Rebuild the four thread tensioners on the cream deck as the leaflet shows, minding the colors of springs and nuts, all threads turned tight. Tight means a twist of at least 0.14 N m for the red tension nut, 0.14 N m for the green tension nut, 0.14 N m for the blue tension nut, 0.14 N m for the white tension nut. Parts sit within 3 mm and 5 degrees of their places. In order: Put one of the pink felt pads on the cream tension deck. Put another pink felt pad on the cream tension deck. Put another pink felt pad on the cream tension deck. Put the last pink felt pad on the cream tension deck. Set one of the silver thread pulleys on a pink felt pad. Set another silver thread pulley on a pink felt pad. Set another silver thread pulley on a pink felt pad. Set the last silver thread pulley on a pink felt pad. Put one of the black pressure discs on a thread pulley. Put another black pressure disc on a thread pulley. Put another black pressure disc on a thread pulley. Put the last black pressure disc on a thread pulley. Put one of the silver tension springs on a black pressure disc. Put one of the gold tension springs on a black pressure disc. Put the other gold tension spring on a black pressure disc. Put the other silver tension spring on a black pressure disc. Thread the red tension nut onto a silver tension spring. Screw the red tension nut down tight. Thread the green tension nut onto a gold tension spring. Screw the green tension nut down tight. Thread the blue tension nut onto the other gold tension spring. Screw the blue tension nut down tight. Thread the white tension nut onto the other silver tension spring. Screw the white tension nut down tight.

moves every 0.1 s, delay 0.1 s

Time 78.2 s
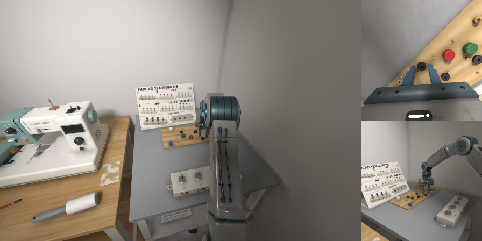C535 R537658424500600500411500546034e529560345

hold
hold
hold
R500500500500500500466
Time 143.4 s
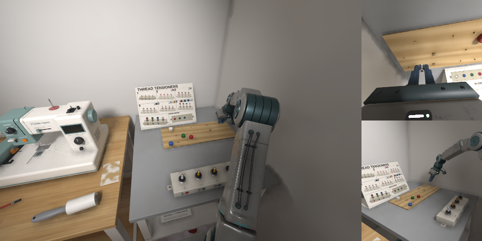C535 R566636434494590542401500485014e549549330

R495486445
R495489445
R495491444499499500500
R494495443499498500500
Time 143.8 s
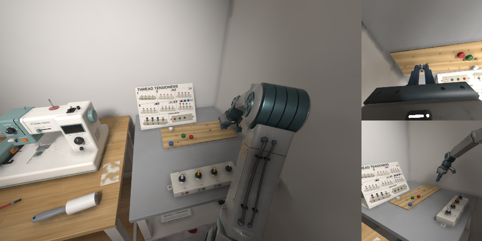C535 R563631411493590542401500483014e545537311

R495497443499498500500
R495498444499498500500
R496498444
R495498443499498500500
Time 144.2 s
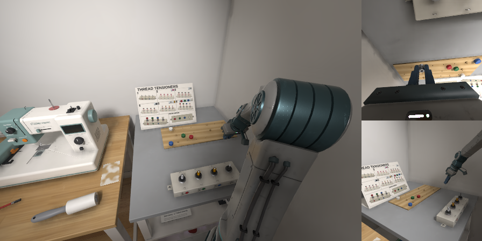C535 R561630388492590542402501481014e538530293

R495499443
R495501445
R496504448499499500500
R497509458
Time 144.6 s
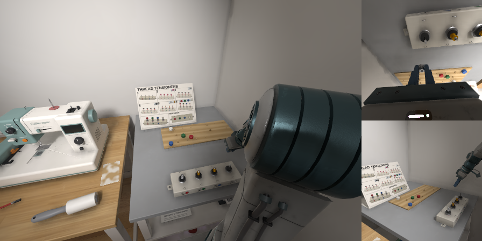C535 R559630365492591542402501479014e527527278

R498512471500499501500
R499510485
hold
hold
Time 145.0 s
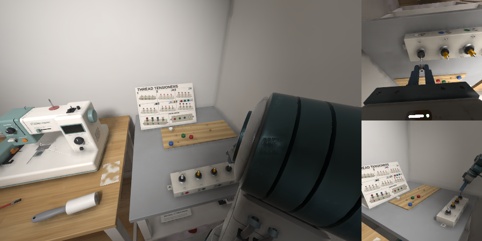C535 R558633357491590542402500479014e524527274

hold
hold
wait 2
R500506500
R500511500
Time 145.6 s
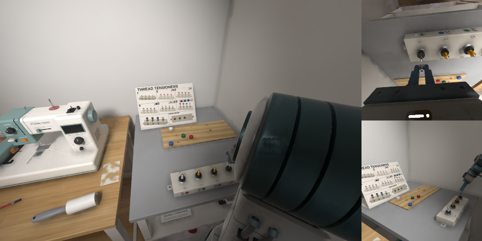C535 R558634357491591542402500478014e525527275

R500512500
R500509500
R500505500
hold
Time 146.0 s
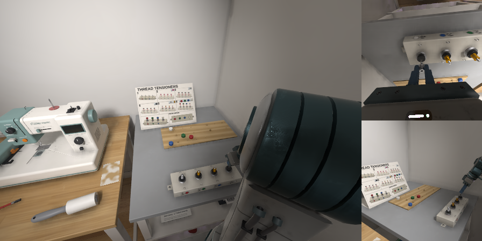C535 R558638357491590542402500478014e527527277

hold
R500507500
R500514500
R501516500
R501511500
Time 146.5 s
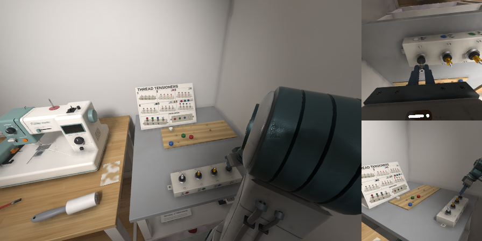C535 R558642357491591541402500478014e530527280

R500505500
R500501500500500500510
R500500500500500500509
hold
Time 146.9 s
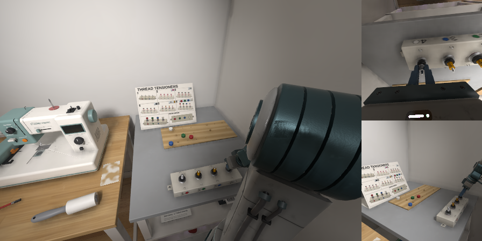C535 R558644357491591541402500478024e531527281

R500500500
hold
hold
R499485501
R498471504499500499514
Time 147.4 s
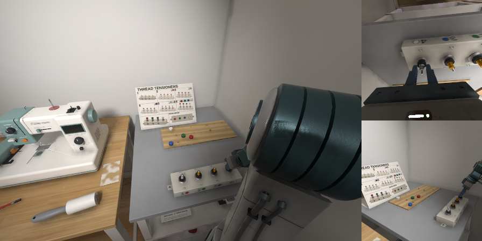C535 R558644357491591541402500478023e530527281

R491469514498500499500
R483479526496500499500
R477489539494500499500
R473494545492500498500
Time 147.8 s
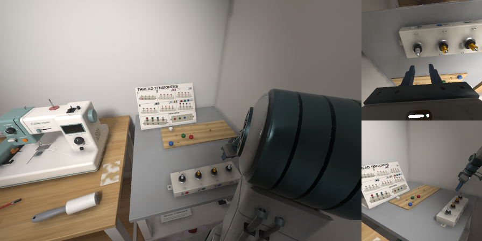C535 R552632367492593537402500478037e528527279

R470497549491500498500
R470499549491500499500e522508543
R470501548492500499500
R472504548492500499500
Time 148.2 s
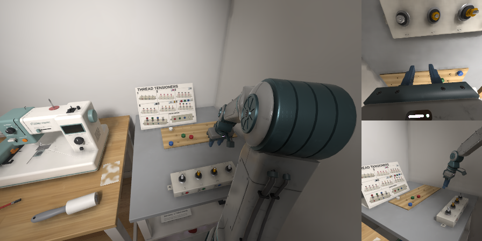C535 R541632387495597524402500478037e536531297

R470510548492500498500
R471515547492500498500
R472518545492500498500
R473519545492500498500
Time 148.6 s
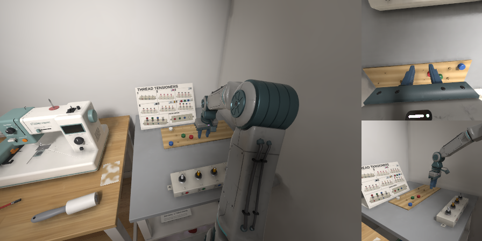C535 R529637406497599512402500478037e538540320

R473522545492500498500
R474524542492500498500
R481525532494500499500
R487523521497500500500
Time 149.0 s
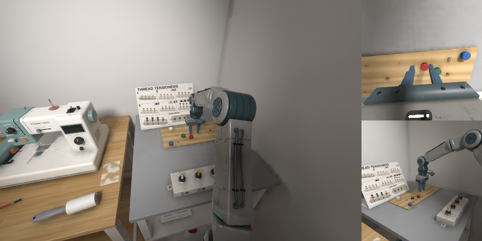C535 R519647423500600501402500478037e534556341

R494515510
R498506504
hold
hold
